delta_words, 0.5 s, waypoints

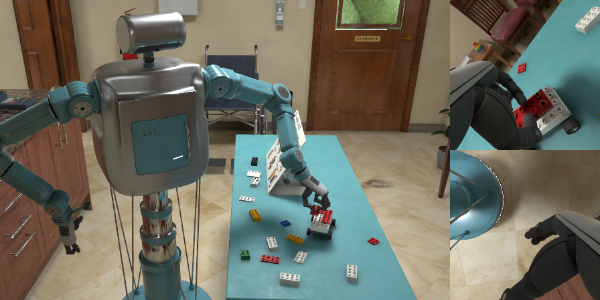R -546 941 1375, 3 55 83, -9 83 -55, 96, tips 15 -12 123, 21 106 124, 4 106 125. L 340 886 1451, 1 100 1, -95 0 32, 8, tips 18 -31 107, 19 -62 108, 6 -45 62. Base. Camera 1707, 0 40 92, 100 0 0

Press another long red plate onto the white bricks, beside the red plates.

R right 0t500500500i500500500m500500500 L right 20 down 32 away 26 cw 1 close 8t500494497i500507496m500500500 B500500500
